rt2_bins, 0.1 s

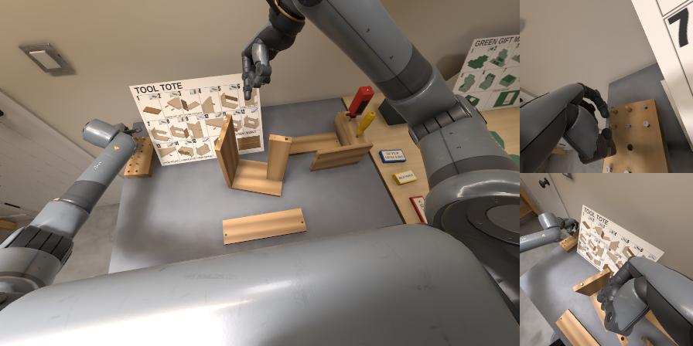R 468 -47 393, -57 27 -77, 81 33 -48, 0, tips 23 43 81, 23 47 124, 6 44 75, -13 40 67. L 659 424 51, 4 3 -100, -91 -42 -5, 8, tips 17 -29 107, 25 -63 109, 6 -44 75, -13 -40 67. Base. Head -9 62. Camera 113 -10 699, 46 -7 -89, -16 -99 0

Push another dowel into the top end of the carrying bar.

0 128 128 128 128 128 128 255 128 128 128 128 128 128 128 128 128 128 128 128 128 128 124 126 128 130 234 128 128 128 128 128 128 128 128 128 128 128 128 128 128 128 128 128
